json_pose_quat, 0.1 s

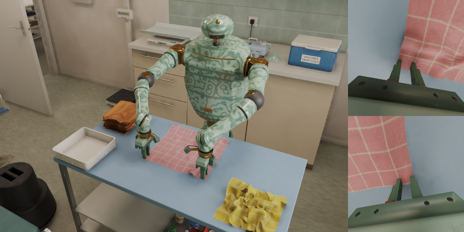R 623 -133 13, 1 1 -100, 100 5 1, 22. L 614 190 13, 0 0 -100, -100 -5 0, 24. Base. Camera 1613 611 1001, -74 -43 -52, -49 87 -2
{"right": {"position": [0.623, -0.133, 0.013], "rotation": [0.001, -0.690, -0.723, -0.005], "gripper": 0.022}, "left": {"position": [0.614, 0.190, 0.013], "rotation": [0.002, 0.726, -0.688, 0.001], "gripper": 0.024}, "base": [0.000, 0.000, 0.000]}

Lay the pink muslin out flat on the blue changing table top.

{"right": {"position": [0.625, -0.139, 0.010], "rotation": [0.001, -0.700, -0.714, -0.005], "gripper": 0.025}, "left": {"position": [0.621, 0.186, 0.011], "rotation": [0.002, 0.717, -0.697, 0.001]}}
